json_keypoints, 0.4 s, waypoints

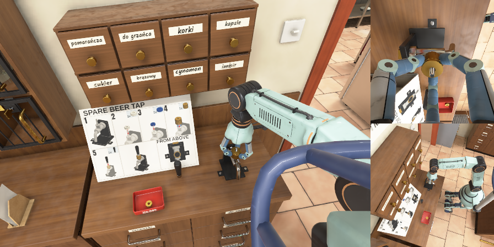R 467 49 130, 0 0 -100, -75 66 0, 28, tips 0 -22 145, 20 10 146, -18 12 145. Base. Camera 66 345 746, 69 -20 -69, -33 -94 -6
{"arm": {"points": [466.5, 48.6, 250.3, 485.1, 32.8, 130.4, 448.8, 64.3, 130.2], "thumb": [0.0, -22.1, 145.4], "index": [20.2, 9.5, 145.8], "middle": [-17.9, 12.2, 145.2]}, "base": [0.0, 0.0, 0.000]}

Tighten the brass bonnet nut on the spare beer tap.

{"arm": {"points": [467.0, 48.1, 251.3, 467.5, 31.8, 131.2, 466.2, 65.3, 131.4], "thumb": [0.0, -2.5, 135.3], "index": [-7.8, -2.4, 129.8], "middle": [5.5, -4.4, 130.3]}}
